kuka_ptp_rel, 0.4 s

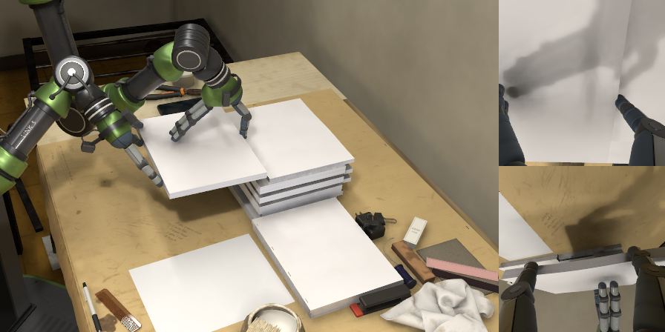R joints -67 3 123 -51 -106 -74, 357 146 922, 40 40 -82, -66 75 4, 126, tips 0 -76 146, 12 74 147, -12 103 128. L joints 5 3 131 -20 -100 -156, 460 287 924, -3 -3 -100, 79 61 -4, 126, tips 0 56 146, 12 -103 128, -12 -103 128. Torso joints 573. Camera 933 -809 1754, -27 75 -61, 93 37 4

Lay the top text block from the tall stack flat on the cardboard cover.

R: PTP_REL {A1 -5.61, A2 -12.55, A3 5.24, A4 -0.31, A5 0.69, A6 9.07}
L: PTP_REL {A1 -10.86, A2 -10.85, A3 3.08, A4 -5.17, A5 3.80, A6 10.86}
L: SET_thumb({thumb_x 0.0, thumb_y 1.6, thumb_z -1.6})
